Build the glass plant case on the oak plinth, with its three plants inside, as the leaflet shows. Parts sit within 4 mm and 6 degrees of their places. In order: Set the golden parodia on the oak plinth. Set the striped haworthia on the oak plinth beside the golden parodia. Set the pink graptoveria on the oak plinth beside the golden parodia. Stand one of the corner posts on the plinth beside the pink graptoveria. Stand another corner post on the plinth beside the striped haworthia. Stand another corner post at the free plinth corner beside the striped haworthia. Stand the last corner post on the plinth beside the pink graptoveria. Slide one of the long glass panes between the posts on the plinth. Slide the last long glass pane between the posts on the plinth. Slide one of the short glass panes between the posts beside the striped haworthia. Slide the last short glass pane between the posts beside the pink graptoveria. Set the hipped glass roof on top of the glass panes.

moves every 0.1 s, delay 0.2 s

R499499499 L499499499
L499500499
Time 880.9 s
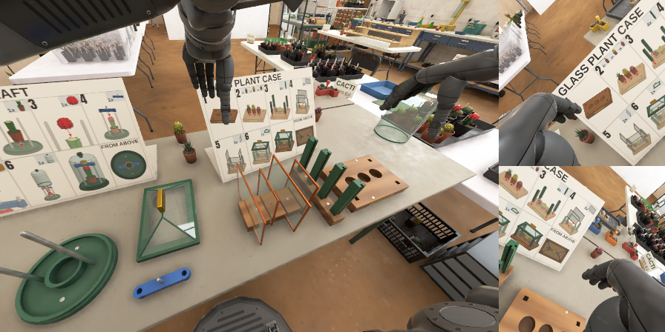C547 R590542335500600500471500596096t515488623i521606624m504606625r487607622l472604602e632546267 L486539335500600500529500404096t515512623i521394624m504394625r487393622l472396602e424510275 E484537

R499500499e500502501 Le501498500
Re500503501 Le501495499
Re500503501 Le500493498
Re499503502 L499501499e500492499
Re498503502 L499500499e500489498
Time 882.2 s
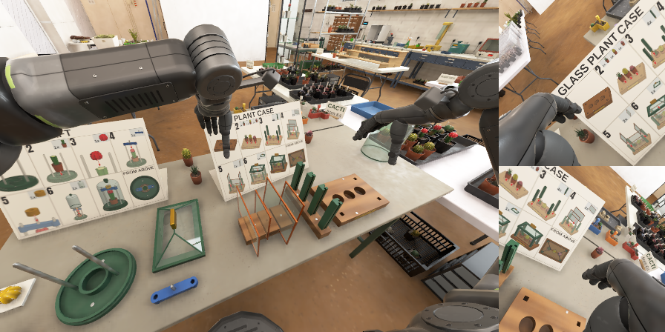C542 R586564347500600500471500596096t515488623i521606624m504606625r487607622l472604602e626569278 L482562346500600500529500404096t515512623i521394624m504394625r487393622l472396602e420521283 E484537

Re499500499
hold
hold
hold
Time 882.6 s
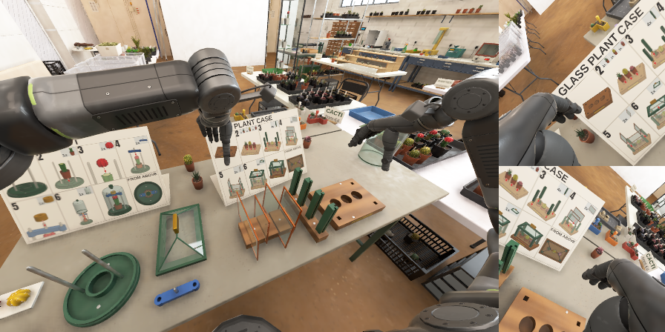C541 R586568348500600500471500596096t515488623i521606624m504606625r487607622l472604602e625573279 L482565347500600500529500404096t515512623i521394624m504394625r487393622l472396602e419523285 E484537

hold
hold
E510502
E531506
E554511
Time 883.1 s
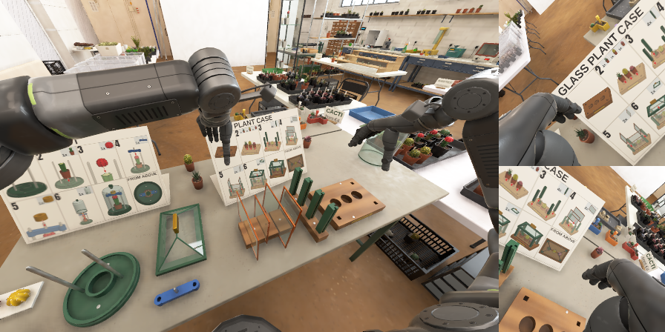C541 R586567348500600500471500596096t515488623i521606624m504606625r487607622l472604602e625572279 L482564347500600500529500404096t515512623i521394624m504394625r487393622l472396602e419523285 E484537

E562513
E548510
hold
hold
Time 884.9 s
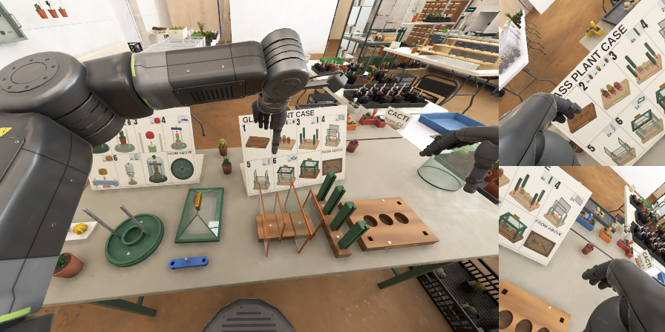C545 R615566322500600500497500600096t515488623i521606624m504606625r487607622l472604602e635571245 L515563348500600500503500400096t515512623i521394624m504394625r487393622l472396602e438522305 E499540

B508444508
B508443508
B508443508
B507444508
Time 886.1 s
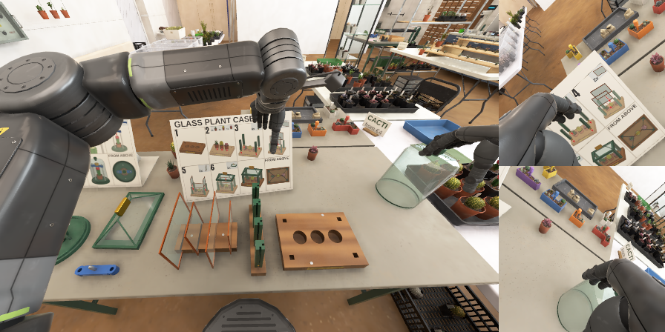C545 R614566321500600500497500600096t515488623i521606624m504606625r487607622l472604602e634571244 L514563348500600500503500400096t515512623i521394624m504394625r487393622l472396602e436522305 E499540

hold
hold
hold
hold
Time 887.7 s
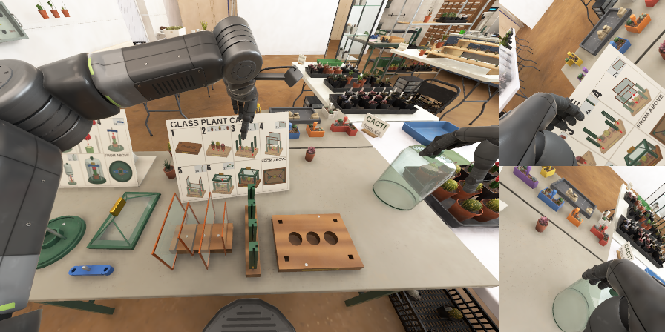C545 R615566321500600500497500600096t515488623i521606624m504606625r487607622l472604602e635571244 L492560360488599502480499402072t515494625i521408626m504406625r488408622l472406607e421523302 E499540

L454492523503513507500t500508499i500498499m500502500l500502501e475505492
L453493523503513507500l500501500e477505492
L452493523503514507500t500509500
L453493523504514507500l500499500
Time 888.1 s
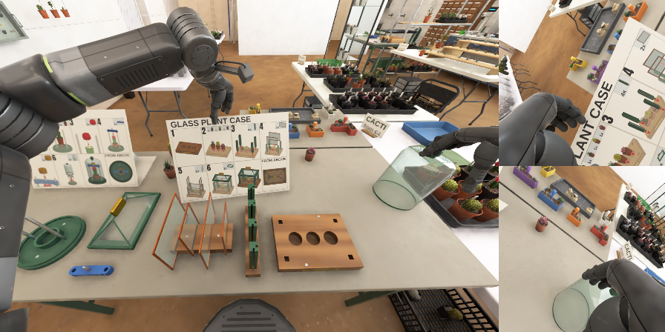C545 R615566321500600500497500600096t515488623i521606624m504606625r487607622l472604602e635571244 L472557371477597509462500408066t515492624i521412625m504411625r488410622l473409609e410525298 E499540

L453494523505514507500l500501501
L452495524505514507500l500501501
L451496524505513506500l500500501
L452497523505512506500e488507494
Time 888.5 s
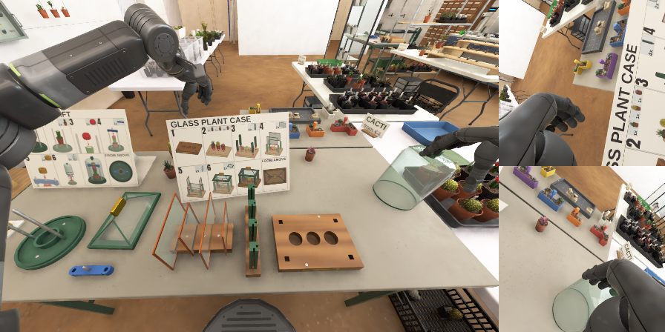C545 R615566321500600500497500600096t515488623i521606624m504606625r487607622l472604602e635571244 L451554382471593520443500418070t515496625i521411625m504411625r488410622l473410609e402529295 E499540

L453498522505513506500e491507496
L453499522505513505500e493509497
L453505522506514505500e494512499
L454513522507515506500e496514501
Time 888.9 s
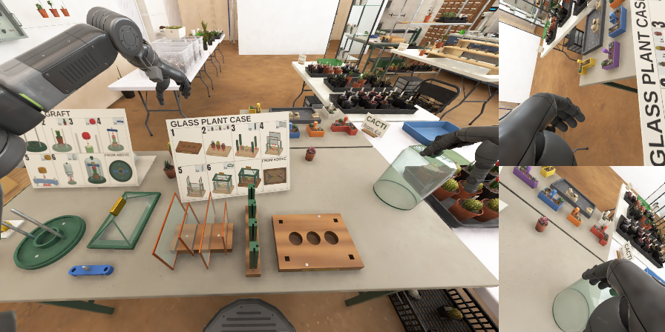C545 R615566321500600500497500600096t515488623i521606624m504606625r487607622l472604602e635571244 L431554392468589532428500430070t515496625i521411625m504411625r488410622l473410609e398533294 E499540

L459524519507513505500
L466533515506510504500
L475543511503506502500
L484548507
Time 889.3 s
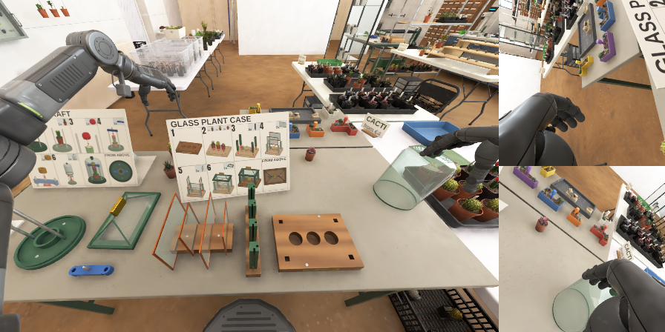C545 R615566321500600500497500600096t515488623i521606624m504606625r487607622l472604602e635571244 L413563401470583546417500445070t515496625i521411625m504411625r488410622l473410609e396541294 E499540

L492551503
L497552501
L499551499e496523497
L499548499e498519496
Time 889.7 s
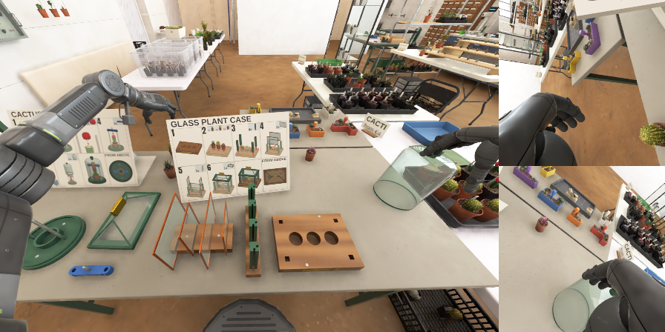C545 R615566321500600500497500600096t515488623i521606624m504606625r487607622l472604602e635571244 L409586404470583547415500447070t515496625i521411625m504411625r488410622l473410609e395552294 E499540

L499537499
L500524499
L500511499
L500503498
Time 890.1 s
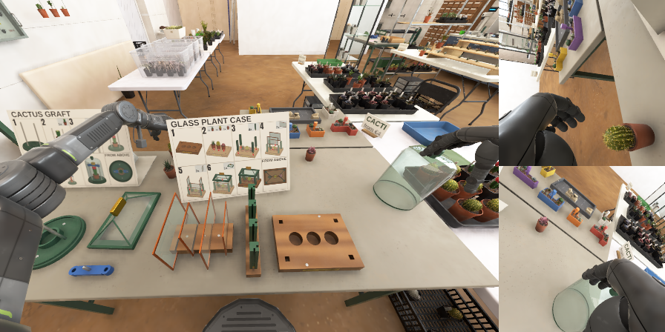C545 R615566321500600500497500600096t515488623i521606624m504606625r487607622l472604602e635571244 L409602404470583547416500447070t515496625i521411625m504411625r488410622l473410609e395559293 E499540

hold
hold
hold
hold
hold
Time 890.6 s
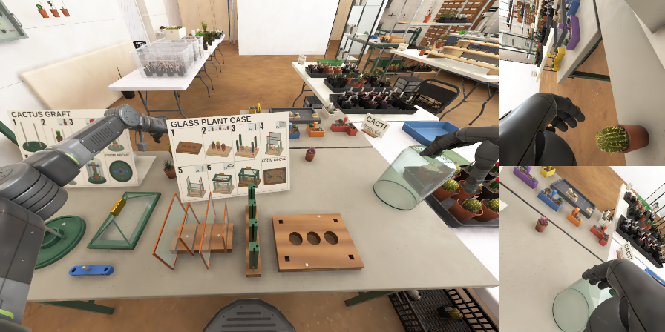C545 R615566321500600500497500600096t515488623i521606624m504606625r487607622l472604602e635571244 L409603404470583547416500447070t515496625i521411625m504411625r488410622l473410609e395560293 E499540

L499498499
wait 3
L500508498501500500500t500495500i500506500m500506500r500506500l500505500
L501519497501500501500t500489500i500512500m500511500r500511500l500510500
L500529497t500489500i500513500m500512500r500512500l500509500
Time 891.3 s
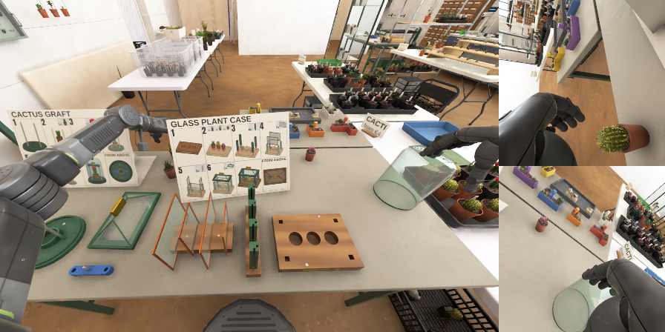C545 R615566321500600500497500600096t515488623i521606624m504606625r487607622l472604602e635571244 L409604404470583548416501447067t515495625i521412625m504412625r488411622l473412609e395561293 E499540

L500532498t500489500i500512500m500512500r500512500l499506499
L500530499t500491500i500505500m500505500r500505500l499506499
L499522499t500497500i500504500m500505500r500505500l500503500
L499512499t500501500i500499500l500504500
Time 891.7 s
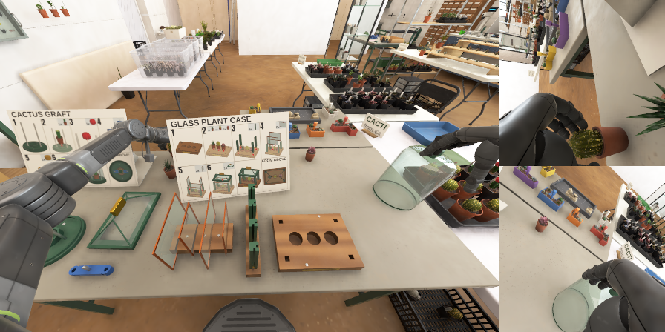C545 R615566321500600500497500600096t515488623i521606624m504606625r487607622l472604602e635571244 L409618403470582548415500447039t515481625i521427625m504427625r488426622l472423610e396567293 E499540

Lt501496499i500504500r500506500l500506500
Lt501490498i500505499m500502499r500505500
Lt501492498i500504499m500501499
Lt500492499i500504499m500502499
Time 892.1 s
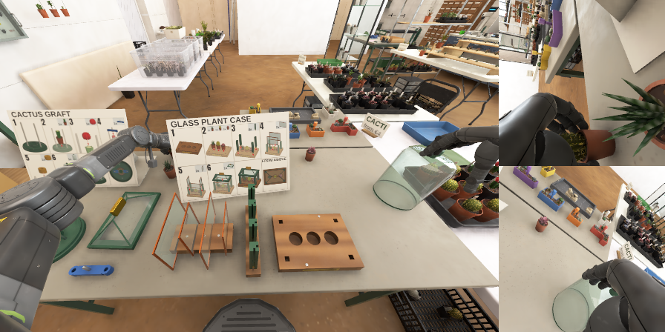C545 R615566321500600500497500600096t515488623i521606624m504606625r487607622l472604602e635571244 L409621403469582548416500446037t515480624i521428625m504428626r488431622l472430609e397569293 E499540

Lt500491499i500505499m500503499
Li500506499
Lt501489498i500507499m500505499r500502500l500502500
L499497499i499508499
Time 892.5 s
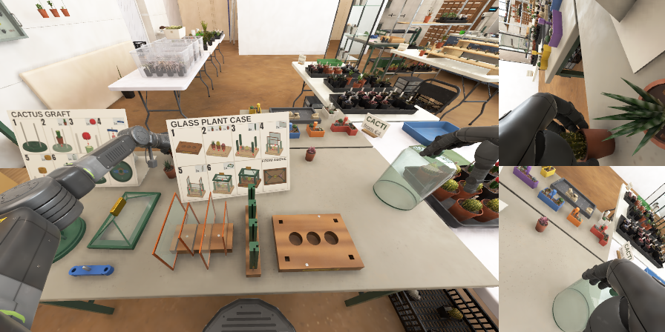C545 R615566321500600500497500600096t515488623i521606624m504606625r487607622l472604602e635571244 L409621403469582548416500446037t515479624i521428625m504428625r488433622l472431609e397569293 E499540

L499489499
L499477499
L499464499500501500500e494481499
L500454498e493476499
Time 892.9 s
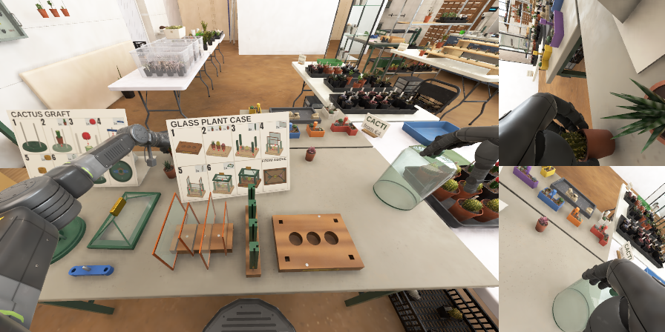C545 R615566321500600500497500600096t515488623i521606624m504606625r487607622l472604602e635571244 L409617403469582548416500447036t516479624i521428625m504428625r488434622l472432609e396567293 E499540

L499447498500502499500t499488498m500505499e495476500
L499445499e498475500
L499444499500502500500t499487498i500507499m501507499r500501500l500501500
L500444499500502500500t500489498i500505499m501506499
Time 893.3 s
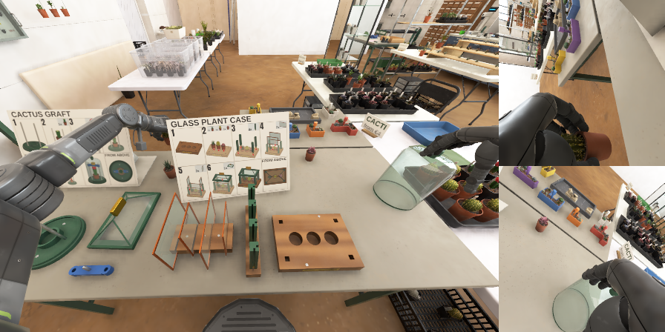C545 R615566321500600500497500600096t515488623i521606624m504606625r487607622l472604602e635571244 L409595403471582549414500449034t515478624i521431625m503428626r488434622l472433609e394557293 E499540

L500444499500502500500t499492499i500503500
L500444498500502500500t499494499i500501500m500505499
L503444496500502500500t499496499
L508446493500502500500t499497500i500500499m500504499
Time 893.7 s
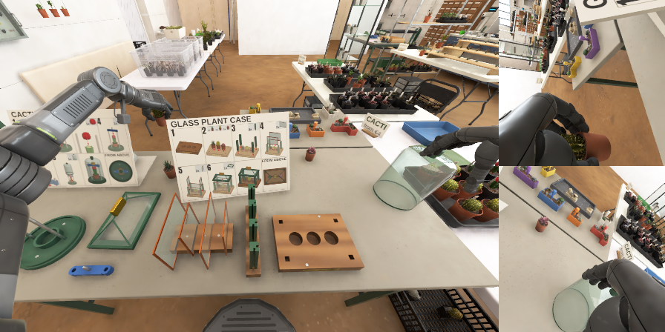C545 R615566321500600500497500600096t515488623i521606624m504606625r487607622l472604602e635571244 L409572403473582550413500452034t515479624i521431626m504428626r488435622l472433609e396546294 E499540

L516450487500503500500i500499500e503474497
L522456481500503500500t499497500
L530464475500503500500t499497499
L536475471500502500500t500498499i500501500
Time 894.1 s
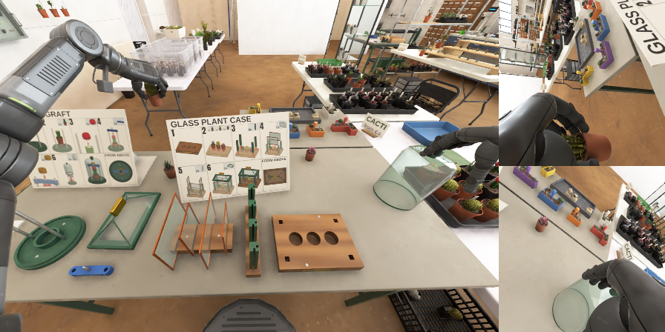C545 R615566321500600500497500600096t515488623i521606624m504606625r487607622l472604602e635572244 L416550398475582551411500455036t515480625i521430625m504428626r488435622l472433609e397536293 E499540

L540484468500502500500m500503499
L541492467500503500500e488495488
L542497467
L543499467500502499500t499496500
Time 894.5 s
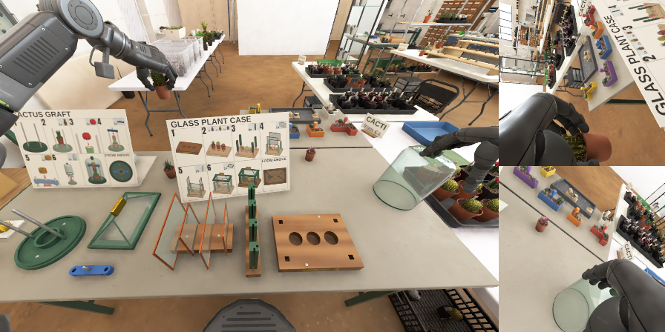C545 R615566322500600500497500600096t515488623i521606624m504606625r487607622l472604602e635572244 L433543385476582552409500458036t515481624i521431625m504429626r488435622l472433609e392533289 E499540

L542502467500502499500
L543504467500503500500
L542507467499503500500e502495500
L542511467e503495501
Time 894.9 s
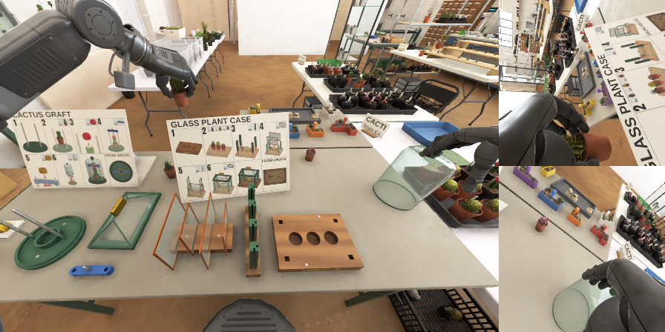C545 R615566322500600500497500600096t515488623i521606624m504606625r487607622l472604602e635572245 L453544372478582553408500461036t515480625i521431625m504428626r488435622l472433609e391532287 E499540

L541514468500502499500t500497500e507497505
L539517469500503499500e509499507
L538521470t500498499e510500508
L537523471500502500500
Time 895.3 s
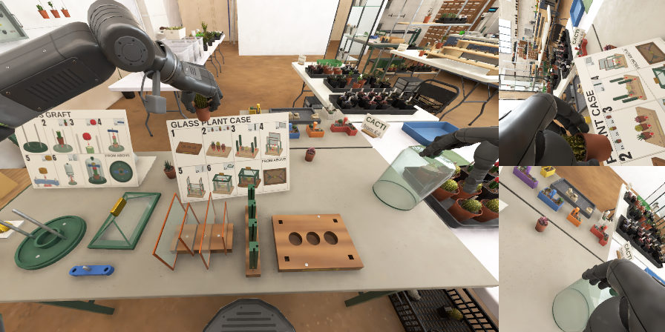C545 R615567322500600500497500600096t515488623i521606624m504606625r487607622l472604602e635572245 L471551358480582553407500464036t515480625i521431625m504428626r488435622l472433609e393530289 E499540

L536526472500503500500
L536528472
L535529472499502500500t499495500i500501500
L535528472499503500500t499492499i500502499m500503499
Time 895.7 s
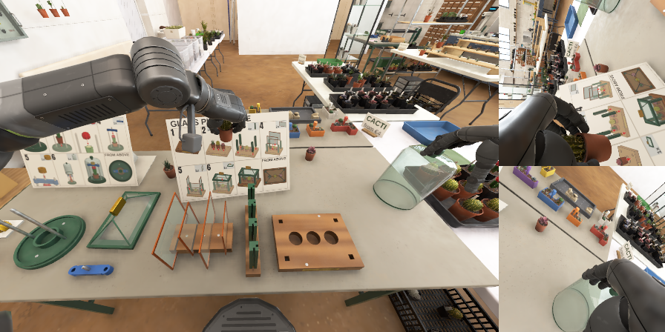C545 R615566321500600500497500600096t515488623i521606624m504606625r487607622l472604602e635571244 L488562346481582554406500467036t515481624i521431625m504429626r488435622l472433609e399531294 E499540

L535529472m500504499
Re500501499 L535530472500502499500t499495500i500501500e530506517
L535529473500502499500t499496500
L535528473500502500500t499497500
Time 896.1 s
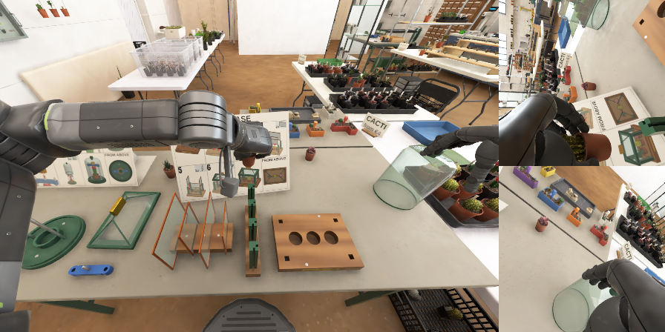C545 R615566321500600500497500600096t515488623i521606624m504606625r487607622l472604602e635571244 L504575334483583554405500470035t515480624i521431625m503428626r488435622l472433609e410534301 E499540

L535529472500503500500i500500499m501503499
L535530472t499497499i500499500
L535529472501502500500
L535529473501502500500t500498499
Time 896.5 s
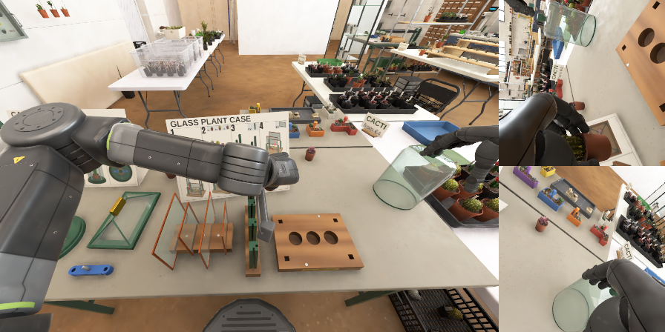C545 R615566321500600500497500600096t515488623i521606624m504606625r487607622l472604602e635571244 L520588323485583554404500473036t515480625i521431625m504428626r488435622l472433609e427540308 E499540

L535529473500503499500
L534528472t500497500i500501500
L534528473500502500500t500493499i500502499e544535498
L532526475500502500500t500490499i500504499m500504499e539549493
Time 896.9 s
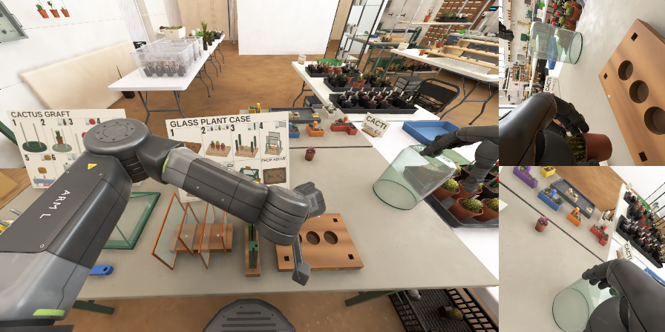C545 R615566321500600500497500600096t515488623i521606624m504606625r487607622l472604602e634571244 L536601311487583555403500476036t515481624i521431625m504429626r488435622l472433609e446550311 E499540

L525521480500502500500t500492499i500502500e529547491
L516513486i500502500r500501500e519534491
L507506493t499495499e509518495
Lt499496500i500501500
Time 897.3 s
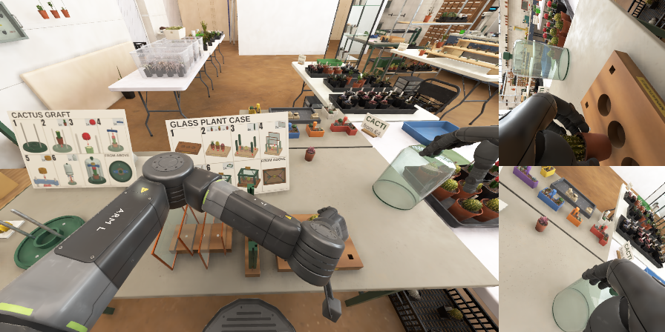C545 R615566321500600500497500600096t515488623i521606624m504606625r487607622l472604602e634571244 L547611303487582555402500478035t516479624i521431625m504428626r488435622l472433609e459568308 E499540

Lt499497500m500504499
hold
Lt499497499i500499500m500503499
L500499499499500500500e501505499
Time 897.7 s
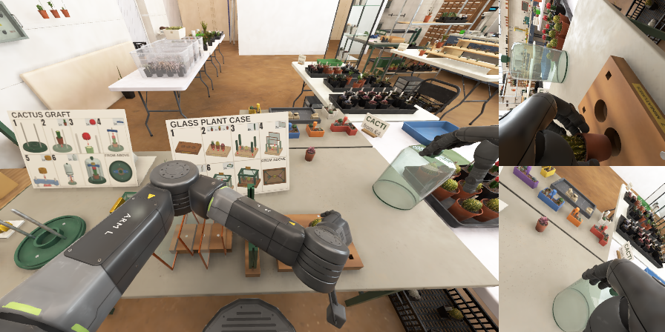C545 R615566321500600500497500600096t515488623i521606624m504606625r487607622l472604602e634571244 L548612303488582555402500479035t515481625i521431625m504429626r488436622l472433609e459569308 E499540

L500499499497500500500e500510498
L499499500495500500500e499512497
L499499500495499499500i500501500e499511497
L500500499495499499500t500496500
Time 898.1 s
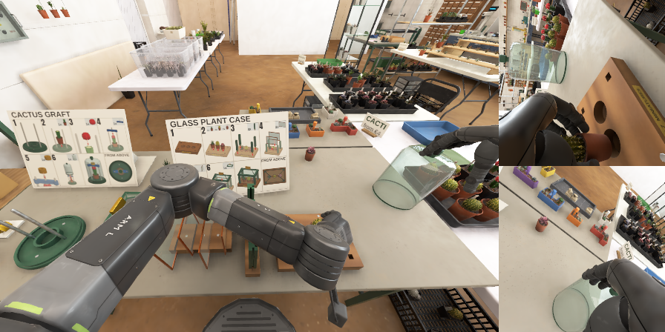C545 R615566321500600500497500600096t515488623i521606624m504606625r487607622l472604602e634571244 L548612302488585552402499479036t515481624i521430625m504429626r488436622l472433609e459573307 E499540

L500500499495499500500t500495499
L500500500495500500500
L500499500495500500500t499496499
L500500500496499500500t499497500
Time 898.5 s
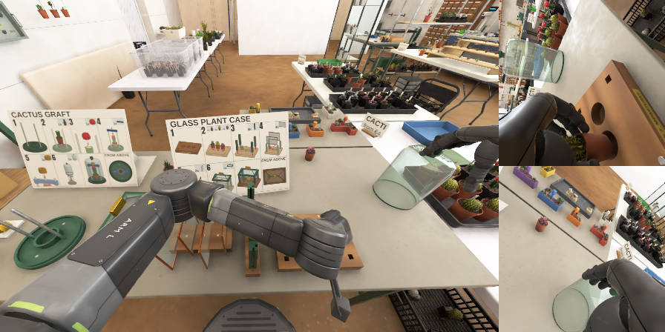C545 R615566321500600500497500600096t515488623i521606624m504606625r487607622l472604602e634571244 L548612302488588545403498478035t516480624i521431626m504429626r488436622l472433609e458575306 E499540

L499501499
L499501499499500500500t499496500
hold
hold
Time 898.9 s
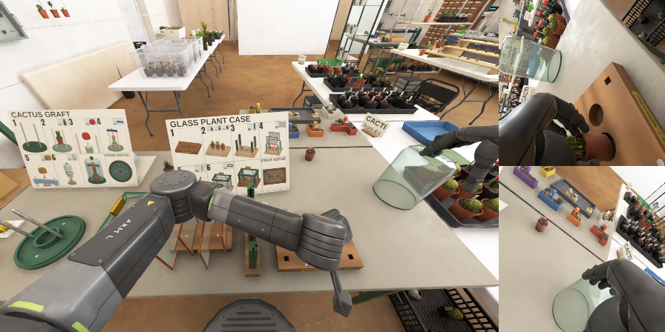C545 R615566321500600500497500600096t515488623i521606624m504606625r487607622l472604602e634571244 L549613302487590541403497477036t515481625i521431626m504429626r488436622l472433609e458576306 E499540

Lt499497499
hold
L500500500
L500501500501499501500t500497500
L500503499t500495500
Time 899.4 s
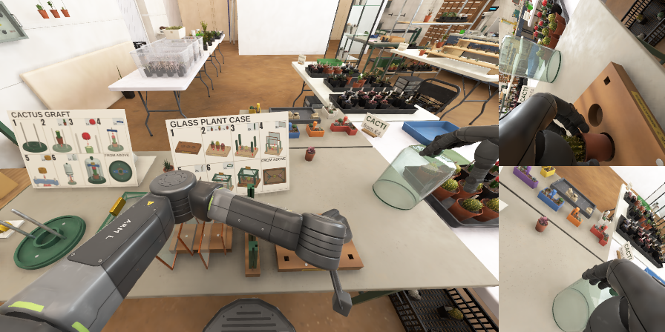C545 R615566321500600500497500600096t515488623i521606624m504606625r487607622l472604602e634571244 L549613302487590541403497477036t515481624i521431626m504429626r488436622l472433609e458576306 E499540

L499504499i500501499
L499506499
L499508500t499496499
L499509500t499497499i500500501
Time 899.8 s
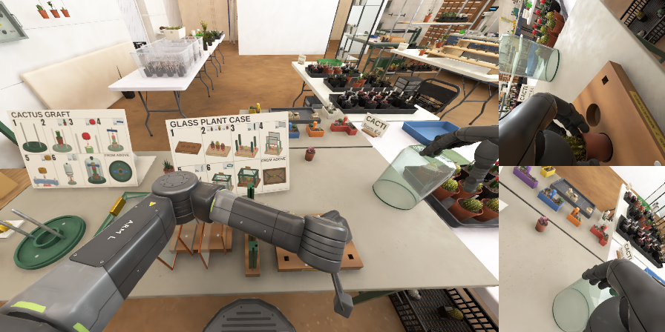C545 R615566321500600500497500600096t515488623i521606624m504606625r487607622l472604602e634571244 L549615302486590542403496476035t515480625i521431625m504429626r488436622l472433609e458577306 E499540

L499508500
L499505499t500495499i500501500
hold
Lt500496500
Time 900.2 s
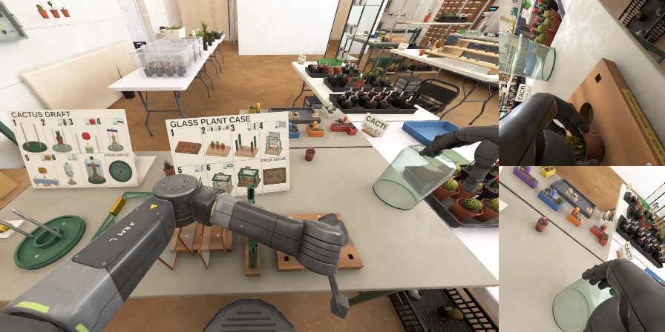C545 R615566321500600500497500600096t515488623i521606624m504606625r487607622l472604602e634571244 L549619302486590542403496476036t515481624i521431626m504429626r488436622l472433609e458579305 E499540

hold
L499500500
Lt500498500m500501500
Lt500500499i500499500m500499500r500499500l500499500
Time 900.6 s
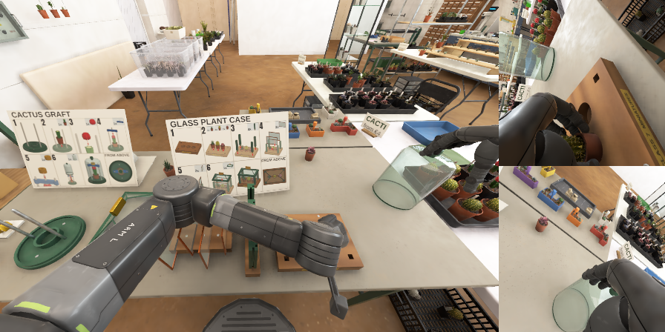C545 R615566321500600500497500600096t515488623i521606624m504606625r487607622l472604602e634571244 L549619302486590542403496476035t515481625i521432625m504429626r488436622l472433609e458579305 E499540

Lt500501499i500498500m500498500r500498500l500498500
Lt500502500i500497500m500497500r500497500l500497500
Lt500503500i500497500m500497500r500497500l500497500
L499497500t500505500i500493500m500494500r500493500l500493500
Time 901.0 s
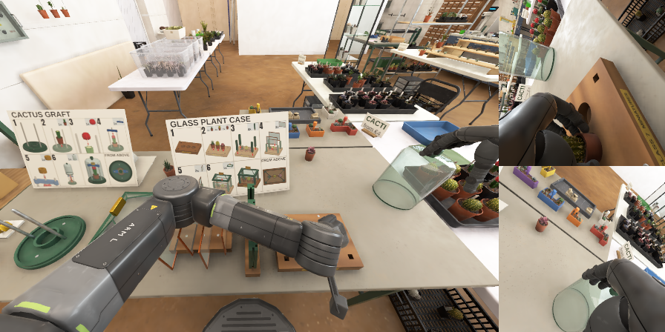C545 R615566321500600500497500600096t515488623i521606624m504606625r487607622l472604602e634571244 L549619302486590542403496476038t515482624i521430625m504427626r488435622l472432609e458579305 E499540

L499488500t500509500i500487500m500490500r500484500l500483500
L499478500t500513500i500484500m500486499r500484501l500483500
L499470499t500509500r500485500l501488499
L498466500r500491499e504479505
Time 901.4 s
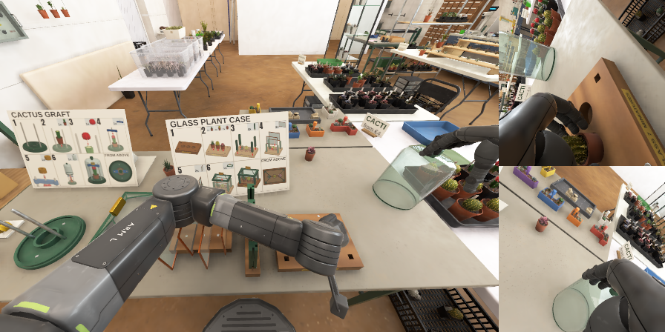C545 R615566321500600500497500600096t515488623i521606624m504606625r487607622l472604602e634571244 L549616302486590542403496476055t515489624i521419625m504419626r488423622l472418610e458577306 E499540

L494465503499499500500m500499500l501498499e500468508
L487467506498497500500r500498500l500499500e492458510
L474471513497494499500e477452510
L463472520497492498500e464458507
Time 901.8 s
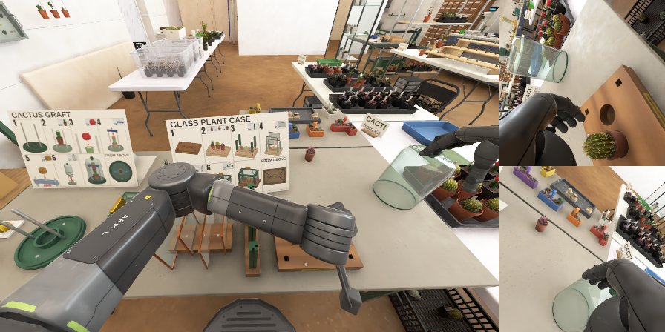C545 R615566321500600500497500600096t515488623i521606624m504606625r487607622l472604602e634571245 L547602303486590541403496475070t515496624i521411625m504411625r488411621l473411609e457564309 E499540

L458473523496491498500l500499500e460475503
L457473524496490498500e461486500
L457474524496489499500e461488498
L457473523496490498500e460492496
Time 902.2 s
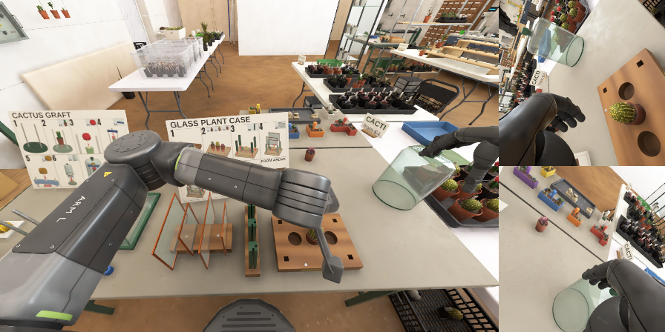C545 R615566322500600500497500600096t515488623i521606624m504606625r487607622l472604602e634571245 L532591311484593534407497464070t515496624i521411625m504411625r488410622l473410609e439551311 E499540

L457473523496490498500e462499494
L457474523496490498500
L458473523497490498500
L457474523497490498500
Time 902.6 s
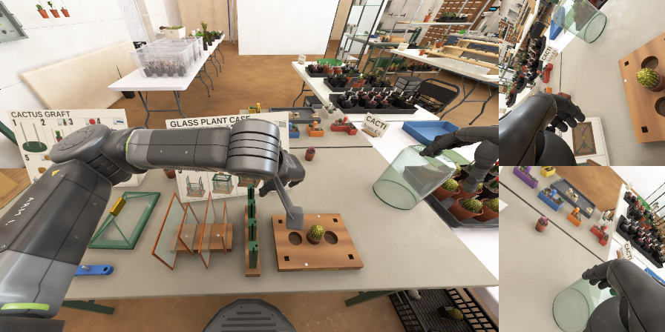C545 R615566321500600500497500600096t515488623i521606624m504606625r487607622l472604602e634571244 L513579321482595526413498450070t515496624i521411625m504411625r488410622l473410609e422549308 E499540

L457473523497490498500
L457473523497490497500
L457474523497490497500
L456473523497490497500
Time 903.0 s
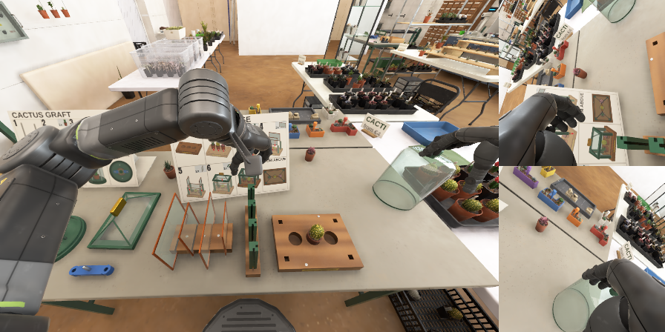C545 R615566322500600500497500600096t515488623i521606624m504606625r487607622l472604602e635571245 L495568330483597519422498438070t515496624i521411625m504411625r488410622l473410609e408547302 E499540

L457473523497490497500
L456475524497490497500
L454481524498490497500
L452487525498490497500e481497486
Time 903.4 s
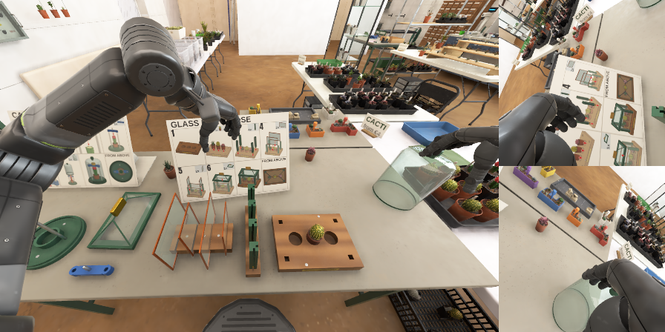C545 R615566322500600500497500600096t515488623i521606624m504606625r487607622l472604602e635572245 L476557340485598512432499427070t515496624i521411625m504411625r488410622l473410609e398544296 E499540

L451493525498490497500e482499486
L451497525498490496500e484501487
L451499526498490496500
L450500526499490497500
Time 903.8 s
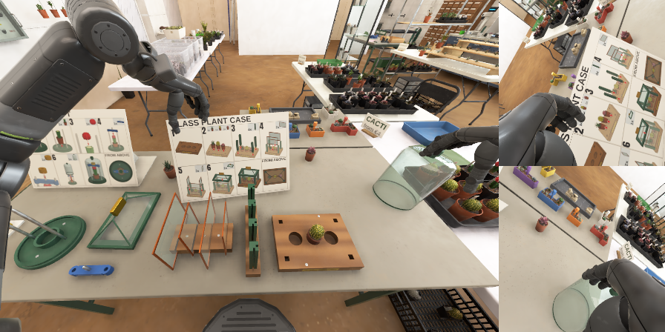C545 R615566322500600500497500600096t515488623i521606624m504606625r487607622l472604602e635571244 L456552351489599506443499418070t515496624i521411625m504411625r488410622l473410609e390544290 E499540

L451499525499490497500
L451499525499490496500
L450500526499490496500
L453504524499490496500
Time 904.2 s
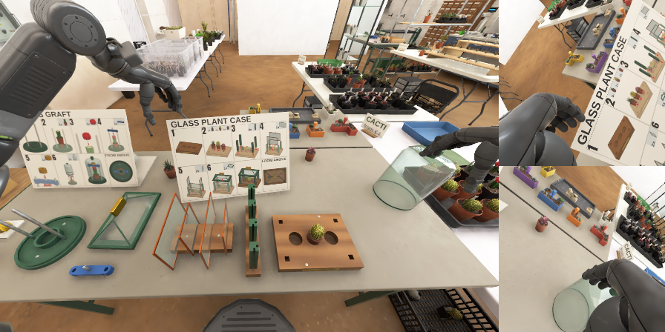C545 R615566322500600500497500600096t515488623i521606624m504606625r487607622l472604602e635571244 L435552362495600502456499410070t515496624i521411625m504411625r488410622l473410609e387545287 E499540

L463519519499492497500
L475536513500495499500
L487548506e489521489
L495552501e488522487
